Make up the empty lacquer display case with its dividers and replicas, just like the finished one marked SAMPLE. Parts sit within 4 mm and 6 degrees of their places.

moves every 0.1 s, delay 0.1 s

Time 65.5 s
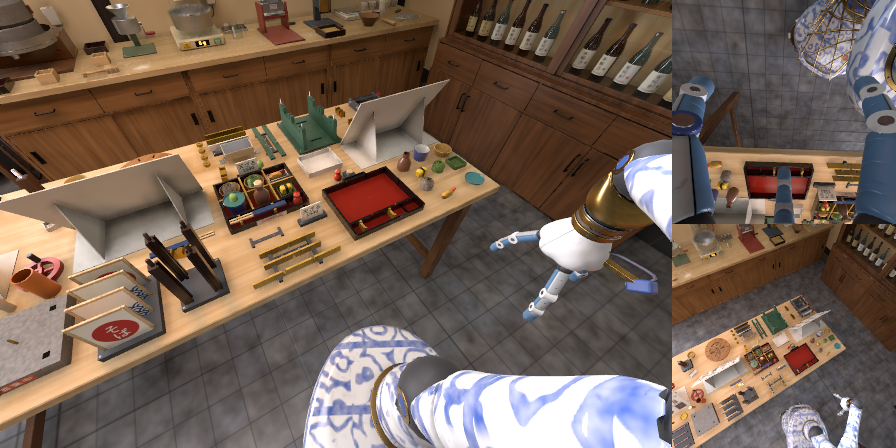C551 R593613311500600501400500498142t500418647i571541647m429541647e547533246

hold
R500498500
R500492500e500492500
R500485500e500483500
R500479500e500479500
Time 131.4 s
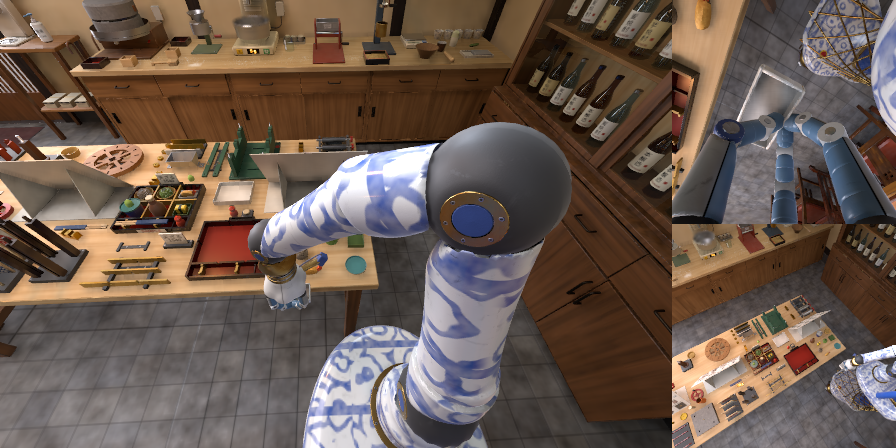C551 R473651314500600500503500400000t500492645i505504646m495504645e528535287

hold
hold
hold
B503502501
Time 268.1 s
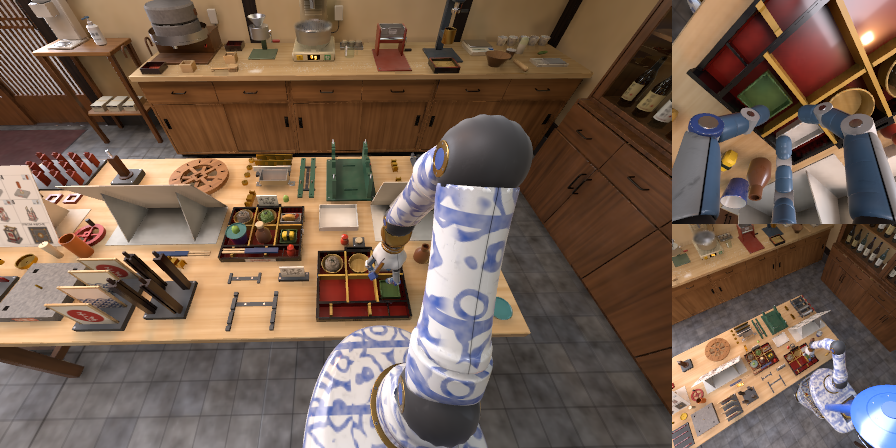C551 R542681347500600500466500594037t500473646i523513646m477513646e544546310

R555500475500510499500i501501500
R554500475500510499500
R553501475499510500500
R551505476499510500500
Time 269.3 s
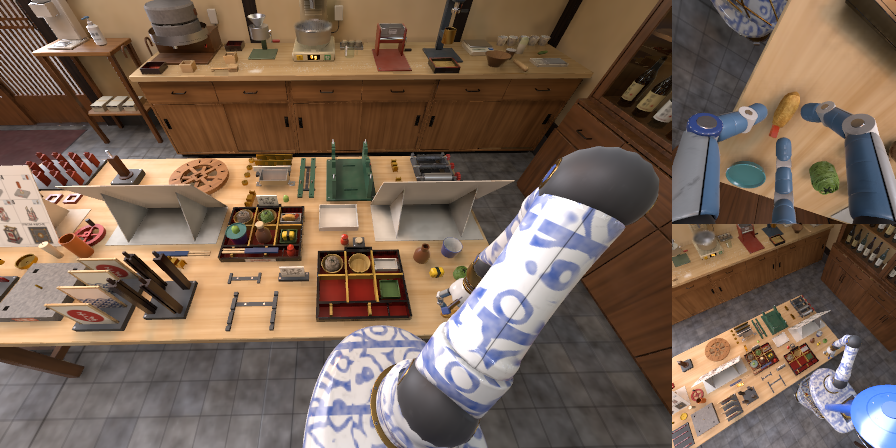C551 R587693326500600499495501600040t500472646i524514647m476514646e573552306

hold
R500500501
hold
hold
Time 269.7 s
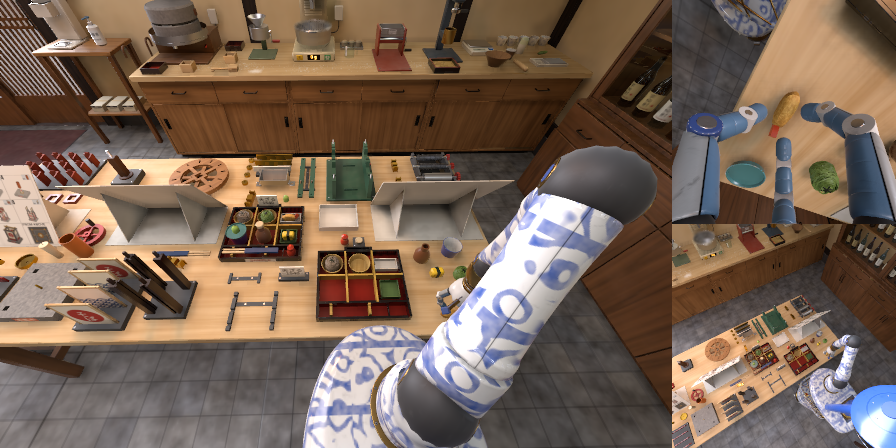C551 R587693326501600499495501600040t500472646i524514647m476514646e573552306

R501504503
R502508506
R502512506
R501515503501500501500
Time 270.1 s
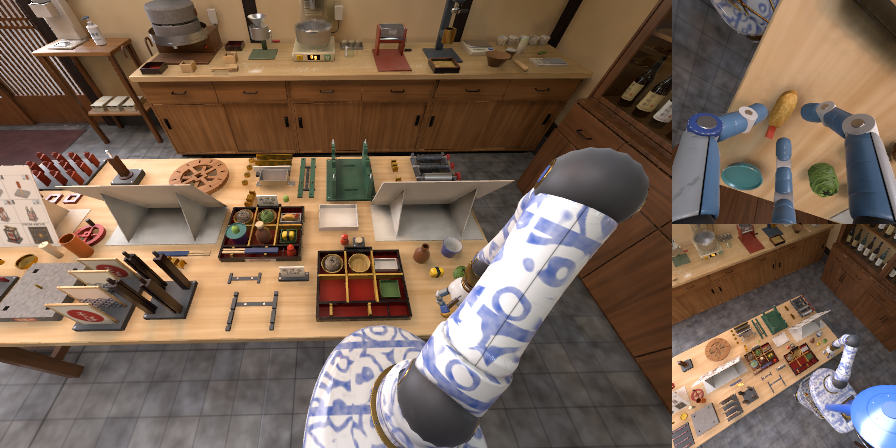C551 R588696328500600499495501600040t500472646i524514647m476514646e574555309

R501514502
R501511500
R500507500
hold
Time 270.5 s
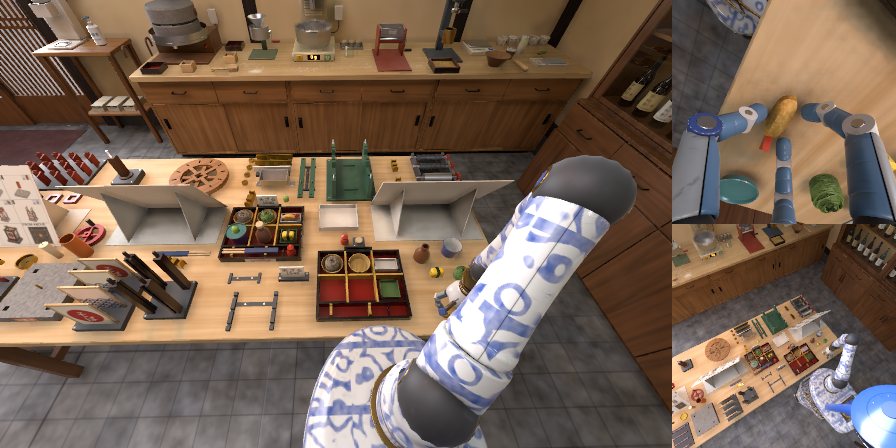C551 R588701329500600500495500600040t500472646i524514647m476514646e578559311

hold
Rt500503500i498499500m502499500
Rt500505500i496497500m504498500
Rt500505500
Rt500505500i496497500m504498500
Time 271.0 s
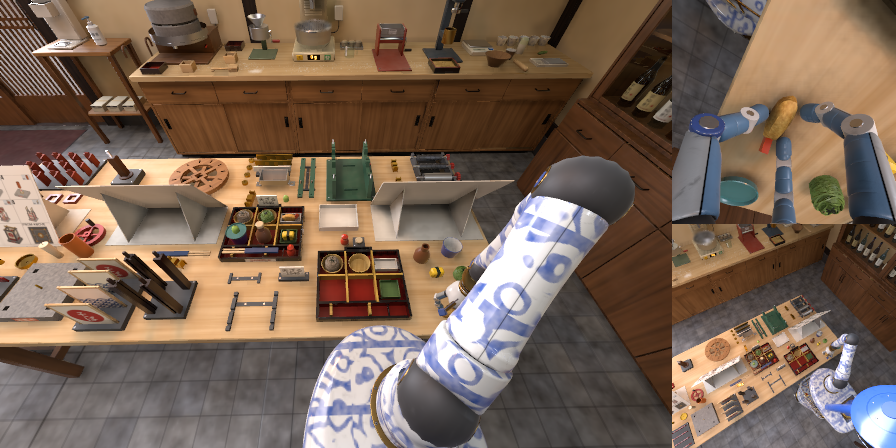C551 R588701329500600500495500600034t500476647i522513647m478512646e577559311

Rt500505500i496498500m503498500
Rt500505500i496498500m503498500
Rt500499500i498499500m501500500
Rt500503498i496497498m504498498
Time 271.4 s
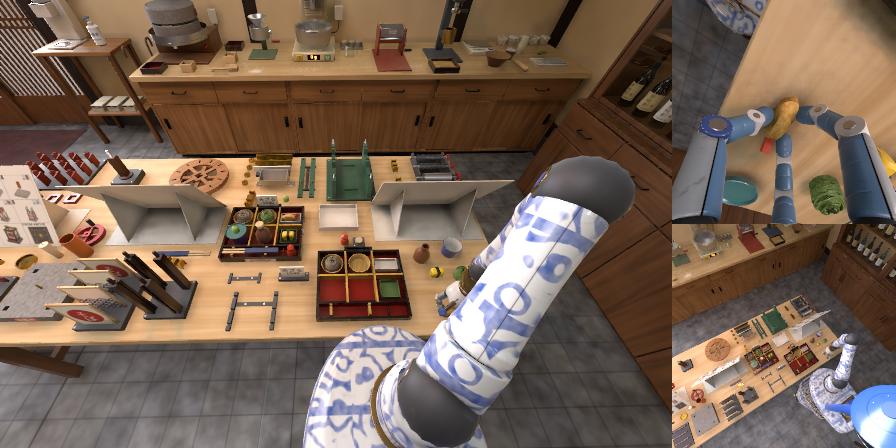C551 R588701329500600500495500600027t500479647i518511647m481511647e577559311

Rt500508496i491494495m509495496
Rt500511496i489493494m511493495
Rt500510496m508493496
Rt500511496i494493497m505493497
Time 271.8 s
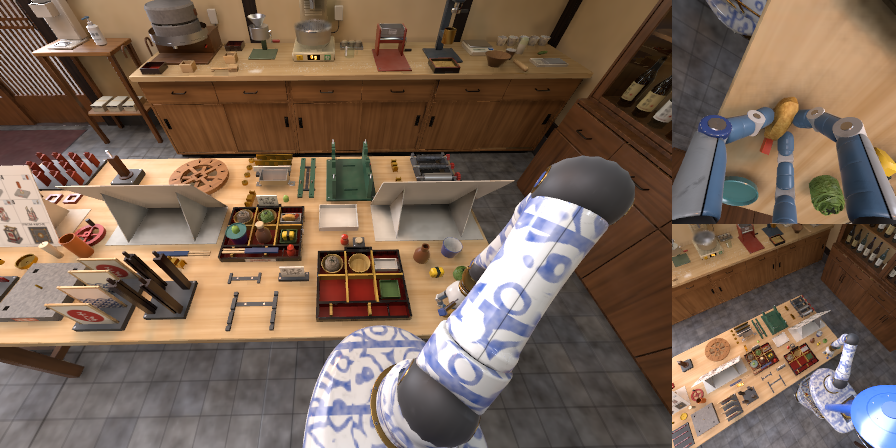C551 R588701329500600500495500600019t500480646i513510645m487510644e577559311

Ri496492497
Rm503492497
hold
R500498500
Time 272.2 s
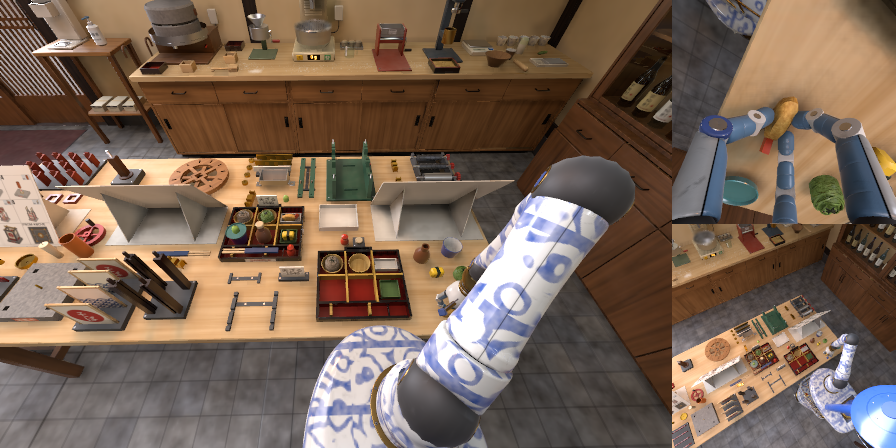C551 R588701329500600500495500600019t500480647i512510645m487510644e577559311

R500490500t500510495i498491497m502491497
R499479500
R499464500
R496452503
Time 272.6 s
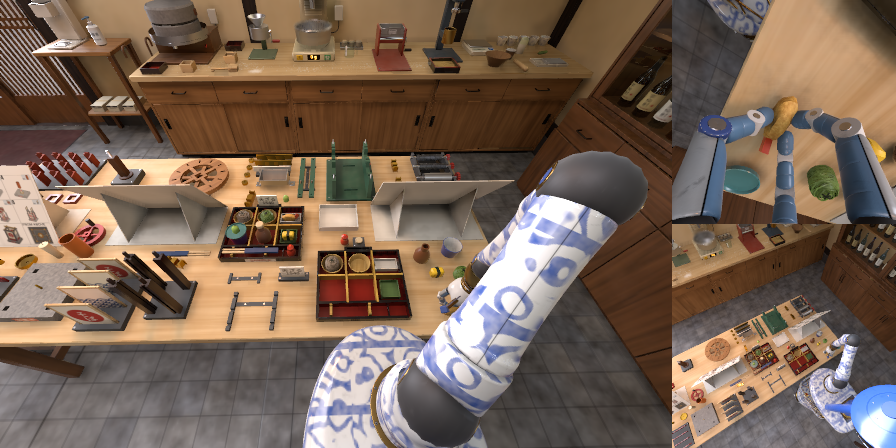C551 R588692329500600501495499600019t500480646i513509645m487509644e573552305

R482454515500501500500i499492498m501492498
R466464529501501500500
R456477539501501500500
R452488542501501500500
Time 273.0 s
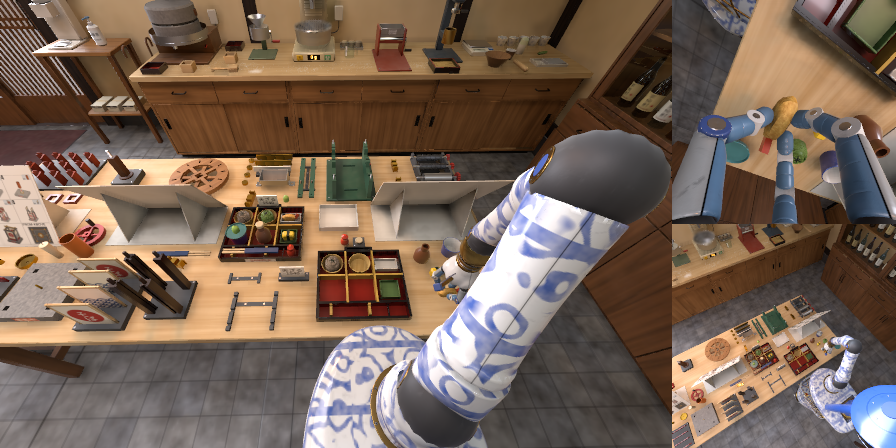C551 R575676340500600502496498600019t500480646i513509645m487509644e558543301

R451496543502501501500t500511495i500491498m500492498
R451501543502501501500
R453505541502501500500
R455510539502501500500
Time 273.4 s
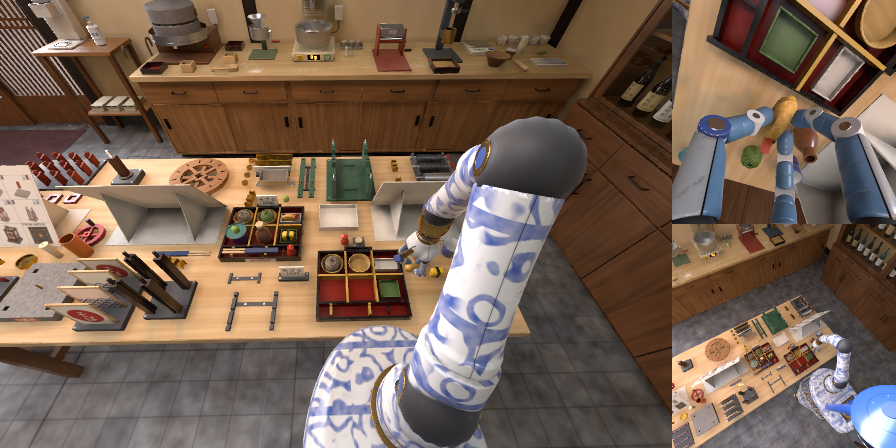C551 R553676359501600504498496600019t500479646i514508645m487509644e547546310

R462520533502501501500
R471528526502501501500
R484528515
R495522505
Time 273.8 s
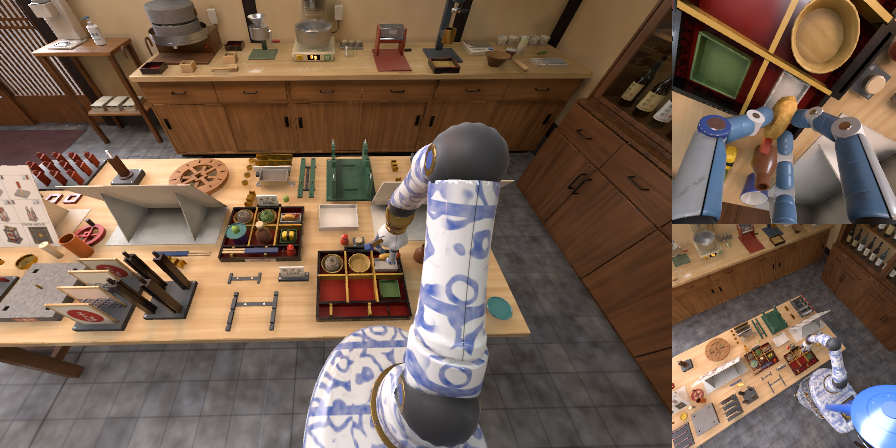C551 R540686370500600505500495600019t500479646i514508645m487509644e541555322

R500513500
hold
hold
hold
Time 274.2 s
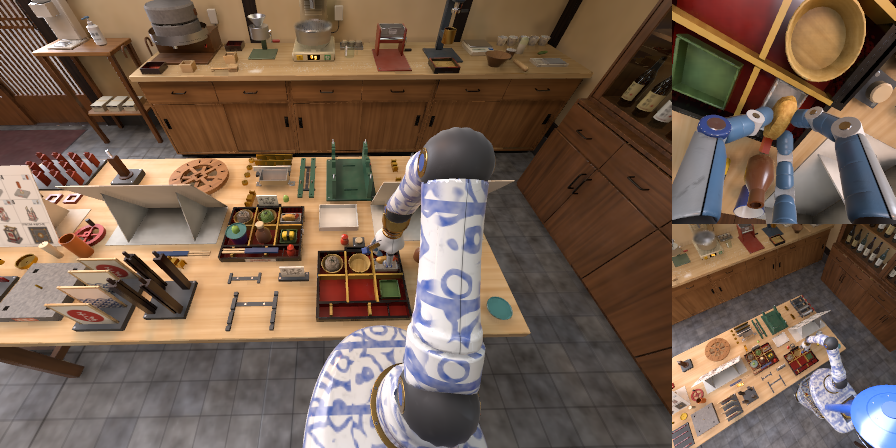C551 R540690370500600506500494600019t500479646i514508645m487509644e541557324

hold
R502504501500500501500
R504509502500499502500
R503513502t500513495i499492498m499492499
R501513500
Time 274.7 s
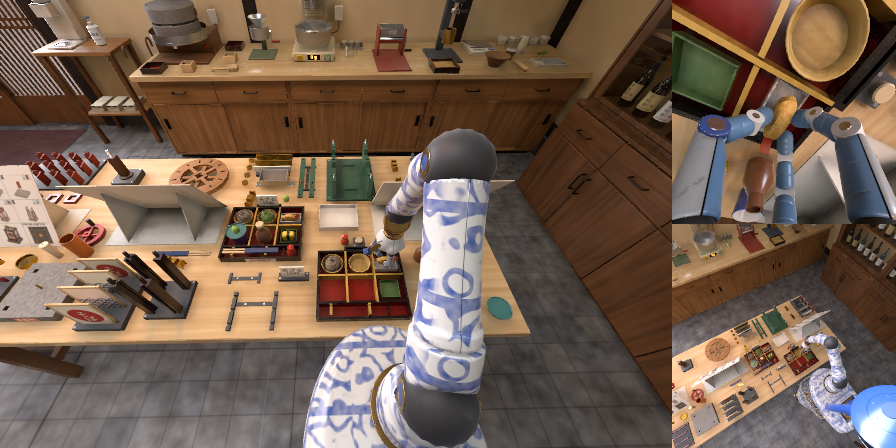C551 R541692371498600506499494600019t500479646i514508645m487509644e543560326

R500511500
R500508500
R500504500
hold
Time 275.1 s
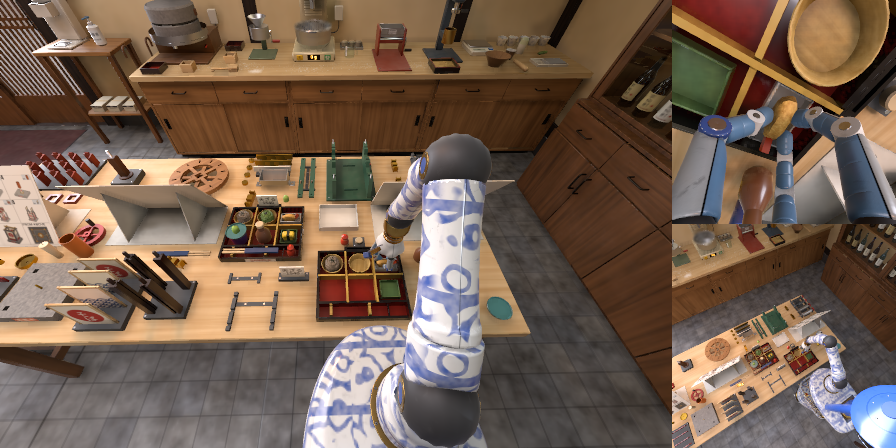C551 R541697371498600505499495600019t500480647i514508645m486509645e543562328

hold
hold
Rt500510496i499495499m501496499
R500500501t500503499i500498500m500498500
Rt500499500i501500500m499500500
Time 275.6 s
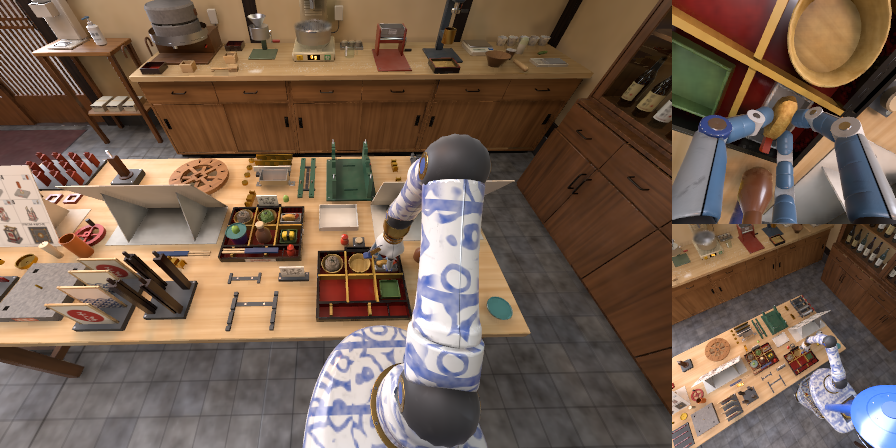C551 R541697371498600506499494600019t500480647i514509645m486510645e543563328

Rt500499500i501500500m498500500
Rt500498500i502501500m498501500
R500499500t500498500i503501500m497501500
R500495500t500497500i503501500m497501500
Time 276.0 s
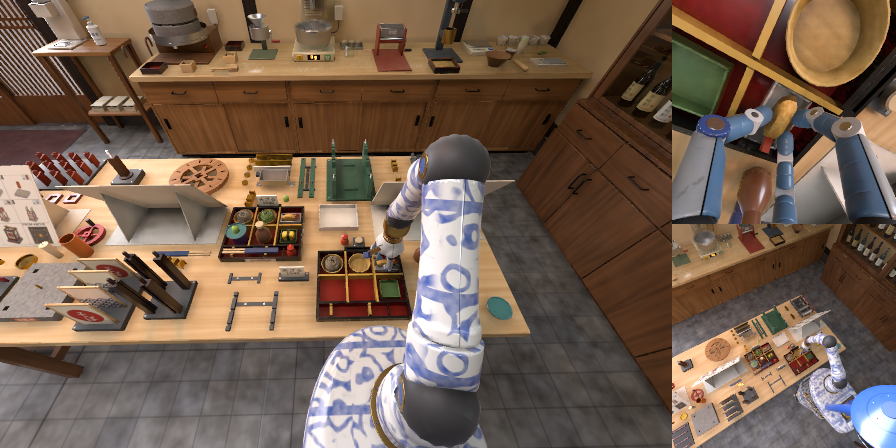C551 R541697371498600506499494600023t500477647i515510645m485510645e543562328

R500490500
R500485499t500499500i503502501m497501501
R500483499i504502501m497501501
R500484500m497501501
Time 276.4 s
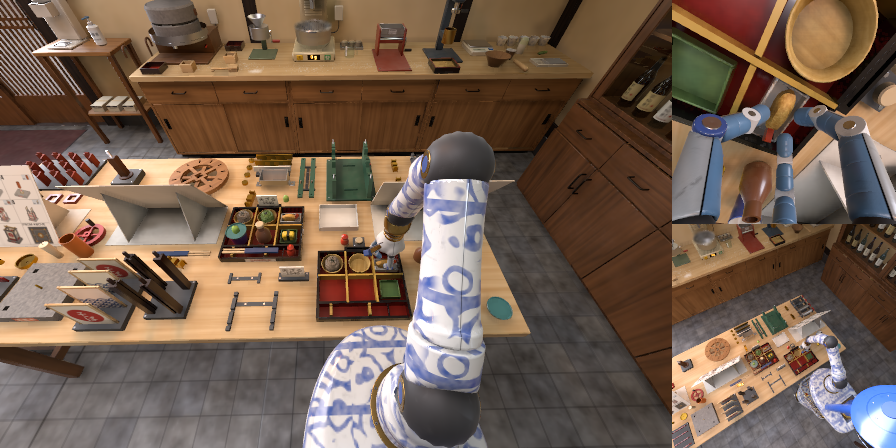C551 R541692371498600506499494600029t500475647i518511646m482511645e543558325

R500488500
R500494500
Ri501500500
hold
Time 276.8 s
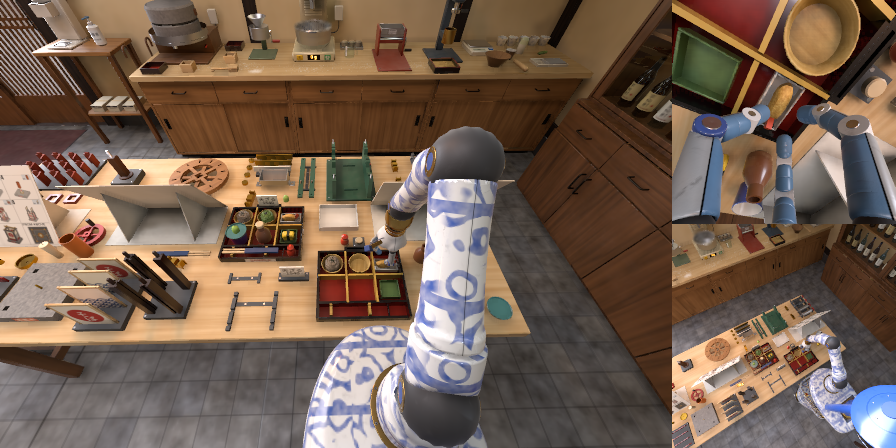C551 R541688371498600506499494600032t500475647i521512646m480512646e543556323

hold
R502492500t500495499i505503500m494503500
R505484499t500489499i510506500m490506500
R519481496499501500500t500486500i513507500m487507500
R534482494499503500500
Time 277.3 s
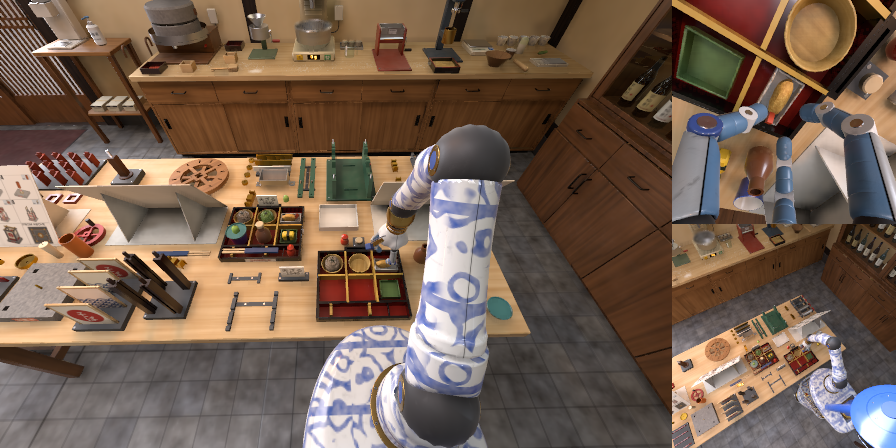C551 R543683371498600506499494600048t500467646i527516646m473516646e545553319

R547487492499503500500i506503500
R555491490498503500500t500498500
R558495489498504499500
R558499489498504499500
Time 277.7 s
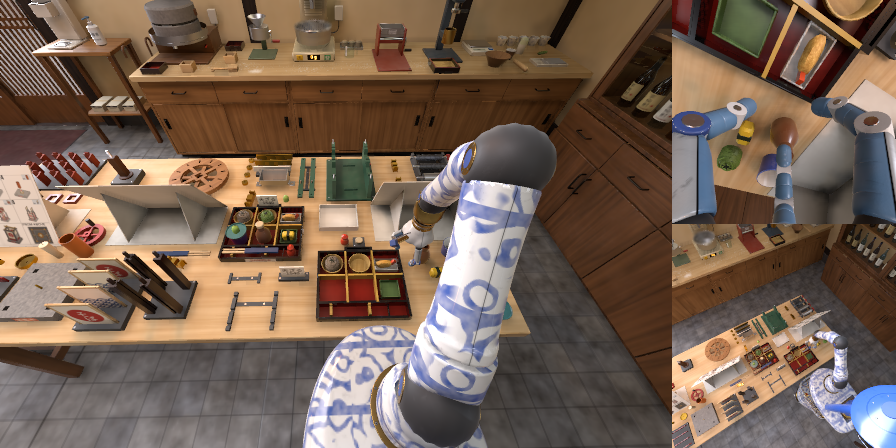C551 R565678367498600504504496600064t500460647i535520646m466520646e556551314

R556501489498504499500
R556503489498503499500
R554506490499503499500
R550511491499504499500
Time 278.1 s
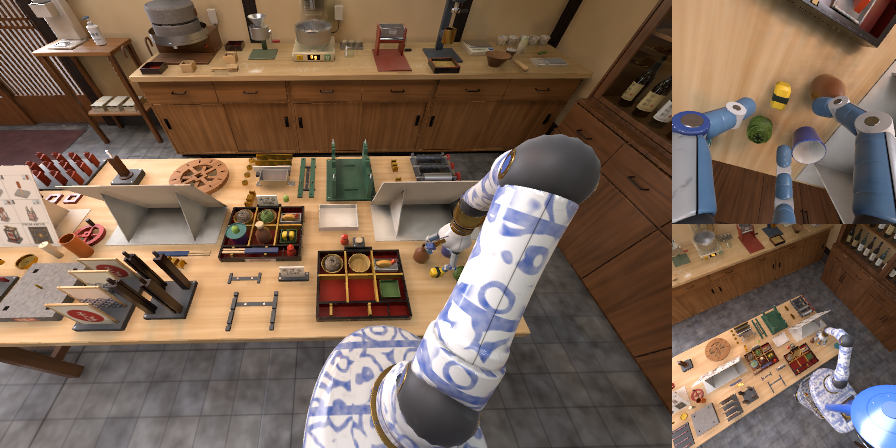C551 R590679362499600501509499600064t500460647i535520646m466520646e569555313

R542519493499503499500
R532525494499502499500
R517523497
R505518499
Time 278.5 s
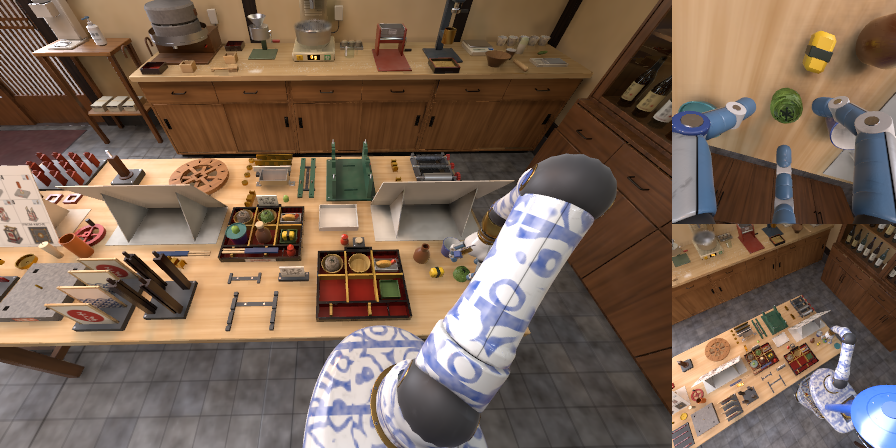C551 R607688359499600499513501599064t500460647i535520646m465520646e578564316

R500510500
R499503500
hold
hold
